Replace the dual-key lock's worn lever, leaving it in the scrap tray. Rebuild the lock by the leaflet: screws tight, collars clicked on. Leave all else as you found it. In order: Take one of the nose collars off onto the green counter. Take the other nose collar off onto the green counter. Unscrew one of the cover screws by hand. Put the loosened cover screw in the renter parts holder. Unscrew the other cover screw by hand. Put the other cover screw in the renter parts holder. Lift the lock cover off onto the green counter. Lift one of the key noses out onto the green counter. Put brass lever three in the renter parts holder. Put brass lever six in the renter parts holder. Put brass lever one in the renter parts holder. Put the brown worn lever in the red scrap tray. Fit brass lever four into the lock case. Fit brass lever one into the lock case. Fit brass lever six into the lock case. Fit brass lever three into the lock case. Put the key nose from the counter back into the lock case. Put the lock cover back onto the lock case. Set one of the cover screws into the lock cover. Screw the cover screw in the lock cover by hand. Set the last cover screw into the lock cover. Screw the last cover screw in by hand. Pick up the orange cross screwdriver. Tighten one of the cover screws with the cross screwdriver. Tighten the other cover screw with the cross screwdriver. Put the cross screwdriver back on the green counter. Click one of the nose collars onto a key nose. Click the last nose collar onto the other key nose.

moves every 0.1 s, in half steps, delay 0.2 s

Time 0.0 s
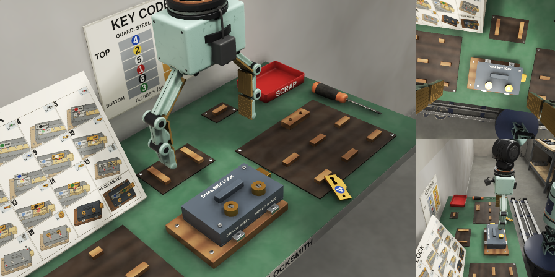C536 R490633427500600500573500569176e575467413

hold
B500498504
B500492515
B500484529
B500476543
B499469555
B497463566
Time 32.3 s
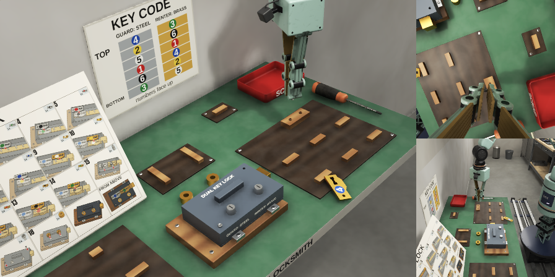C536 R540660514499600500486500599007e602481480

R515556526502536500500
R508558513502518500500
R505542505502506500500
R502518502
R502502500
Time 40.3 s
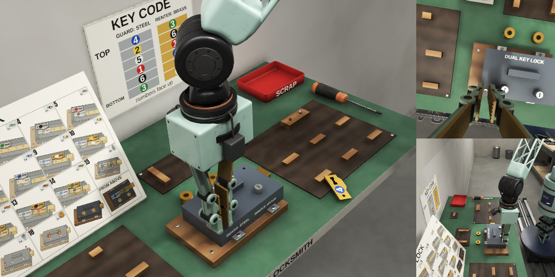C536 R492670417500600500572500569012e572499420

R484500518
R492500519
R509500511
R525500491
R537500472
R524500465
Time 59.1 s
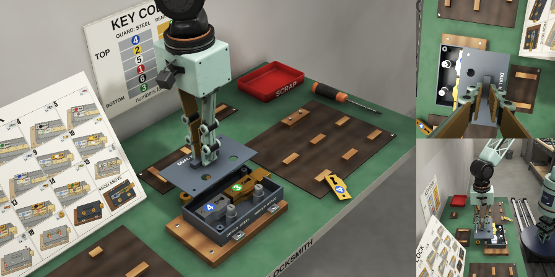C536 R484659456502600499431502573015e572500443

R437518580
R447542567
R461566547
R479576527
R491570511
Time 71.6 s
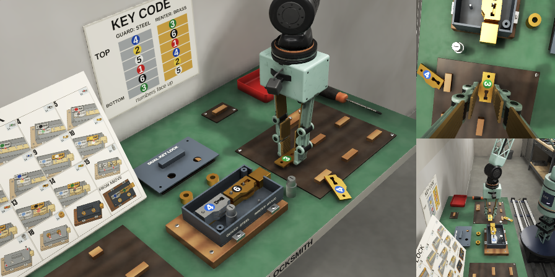C536 R533680478500600500431500573034e584491461

hold
R500496500
R500488500
R500472498
R493442491
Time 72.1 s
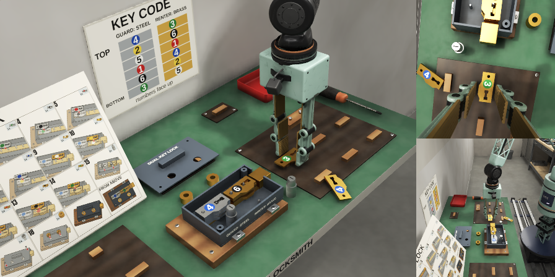C536 R533680478500600500431500573044e585490461

R484418480
R463422460
R443446438500500500496
R427476422
R421492412
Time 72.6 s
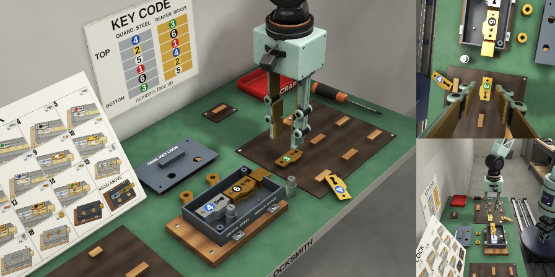C536 R526663470500600501431499573044e591481453

R419504409
R423512412
R440520430496500502500
R458532454
R480528480
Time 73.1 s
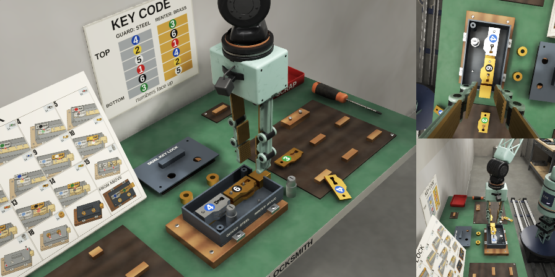C536 R507664449502600501431500573040e581489438

R495516493
hold
hold
hold
R500506502
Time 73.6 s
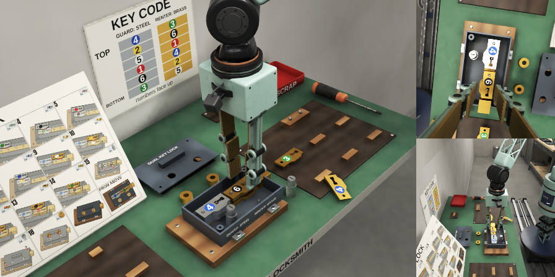C536 R504668446500600500431500573040e578492437

R498512502
R498522502
R500524500
R500520500
R500512500
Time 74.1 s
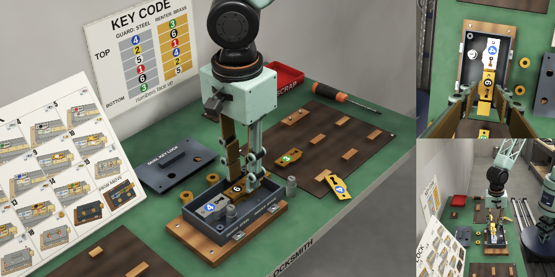C536 R504671446500600500431500573040e576494438

hold
hold
R500498500500500500480
hold
R500500500
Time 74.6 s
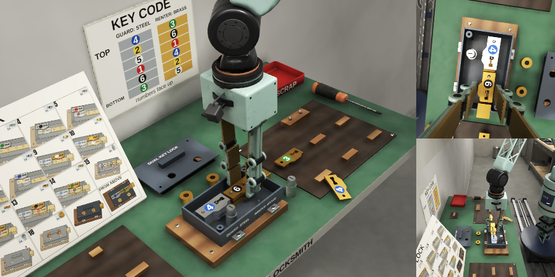C536 R504673446500600500431500573040e576495438

hold
hold
hold
R500498500
R500490500
R500478500
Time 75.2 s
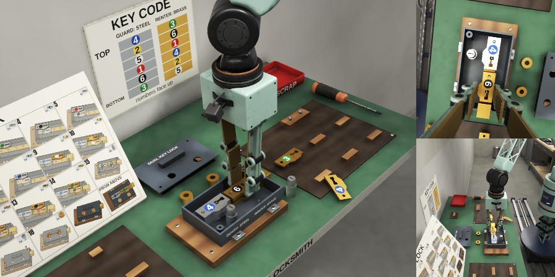C536 R504673446500600500431500573035e576495438

R500474500
R502476502
R512474515
R528468529
R548472551
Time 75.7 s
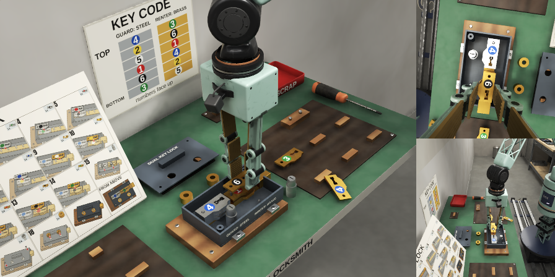C536 R505667447500600500431500573035e579491438

R566486569
R573496578
R576498580
R576498580
R576500580
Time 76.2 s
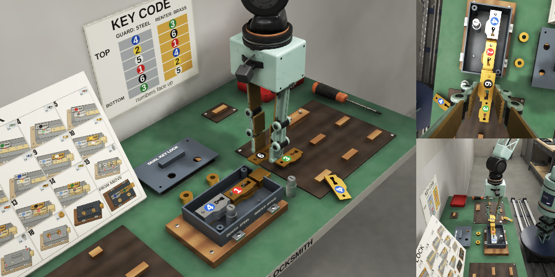C536 R522663465499600499431500573035e589482450

R577500578
R575502578
R575506578
R569518575
R557542560
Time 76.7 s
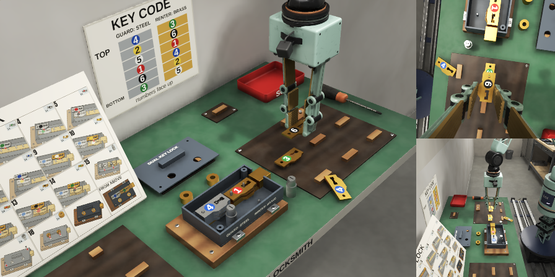C536 R542664485499600499431500573035e599478464

R543564543
R523574524
R509562511
R502540502
R500520500
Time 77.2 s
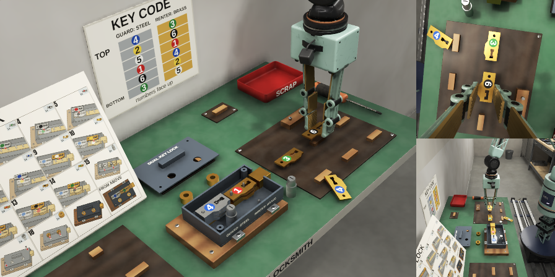C536 R551678495500600499431501573035e595486475

R500506500
hold
hold
R500500500
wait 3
R500500500500500500513
hold
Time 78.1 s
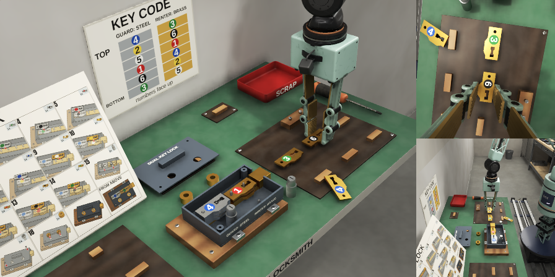C536 R551680495500600500431500573035e593487475

hold
hold
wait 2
R500496500
R500486500
R498466496
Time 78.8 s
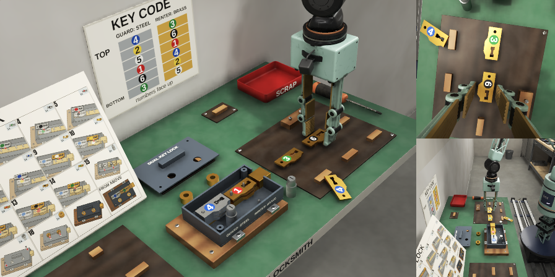C536 R551680495500600500431500573048e593487475

R491434489
R477418476
R456428455
R434454435500500498488
R422480420
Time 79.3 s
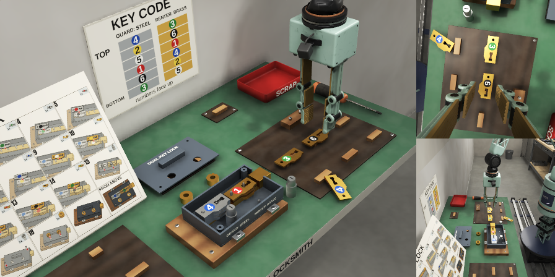C536 R549668493500600500431500573048e600479470

R418496415
R415504413
R415502413
R415500413
R415502413
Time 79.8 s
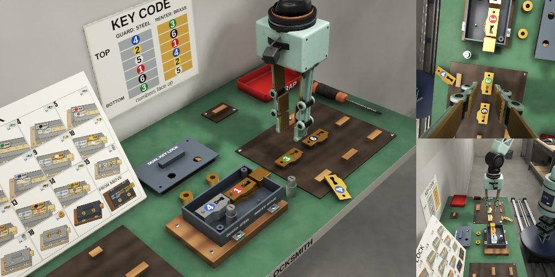C536 R528662471502600501432500573036e591481451

R415508413
R425514422
R445526442
R466532464
R484526484
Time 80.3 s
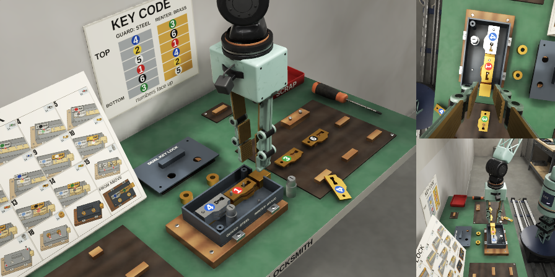C536 R507664450502600501431501573036e580490438

R496512496
hold
hold
hold
R500522500
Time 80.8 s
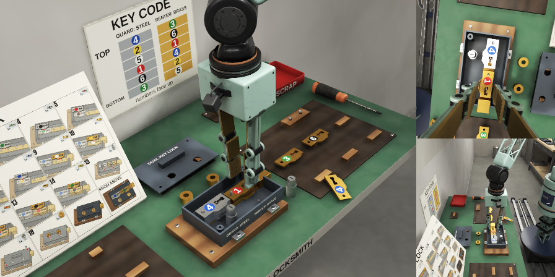C536 R504668447501600500431500573036e578492438

R500540500
R498538500
R500516500
R500502500500500502500
R500502500500500502479
